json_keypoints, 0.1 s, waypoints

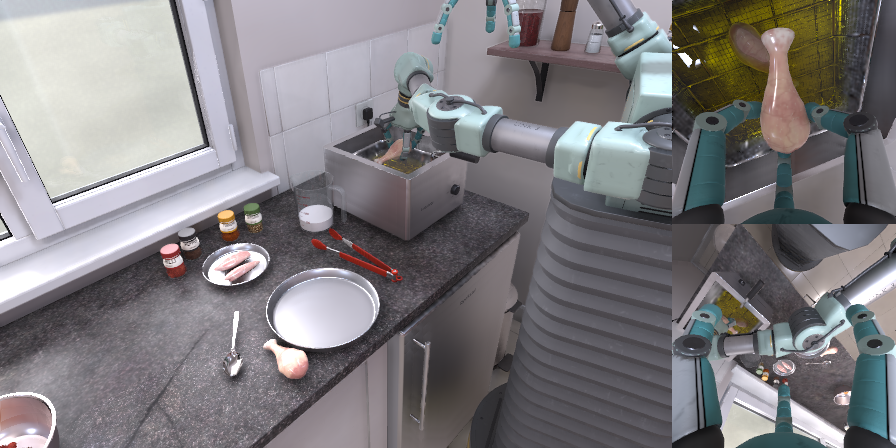R 382 32 1434, 0 0 -100, 0 100 0, 142, tips 0 -82 147, 71 41 147, -71 41 147. L 608 -150 1087, 18 -18 -97, 98 -2 18, 51, tips 0 33 146, 29 -16 146, -29 -16 146. Camera 166 945 1613, 44 -71 -55, -87 -49 -6
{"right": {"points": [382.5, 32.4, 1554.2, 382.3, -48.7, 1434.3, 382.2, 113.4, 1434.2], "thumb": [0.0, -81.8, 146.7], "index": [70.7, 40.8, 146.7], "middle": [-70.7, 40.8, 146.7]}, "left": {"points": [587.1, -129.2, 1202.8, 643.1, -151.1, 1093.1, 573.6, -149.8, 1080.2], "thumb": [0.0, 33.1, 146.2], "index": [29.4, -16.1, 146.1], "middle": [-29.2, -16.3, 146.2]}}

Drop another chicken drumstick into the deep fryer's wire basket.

{"right": {"points": [382.3, 32.7, 1554.3, 382.2, -48.5, 1434.3, 382.1, 113.6, 1434.2]}, "left": {"points": [587.2, -128.7, 1206.3, 636.1, -150.5, 1095.3, 581.0, -149.5, 1085.0], "thumb": [0.0, 30.1, 145.2], "index": [26.4, -14.1, 145.1], "middle": [-27.2, -14.3, 145.2]}}
